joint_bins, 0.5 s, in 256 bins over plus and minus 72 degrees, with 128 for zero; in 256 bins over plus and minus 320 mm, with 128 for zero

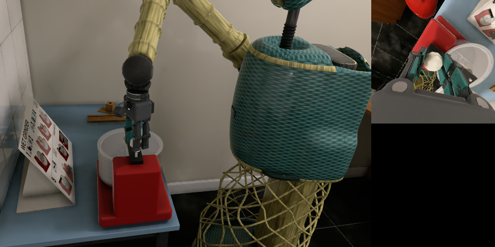R joints 131 -2 63 99 -48 -62 -128, 573 257 312, -1 1 -100, 47 -88 -1, 39. Torso joints 610. Base. Camera 563 1140 861, -14 -87 -47, -99 10 9

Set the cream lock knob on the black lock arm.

128 127 127 129 126 130 128 68 128 128 128 128
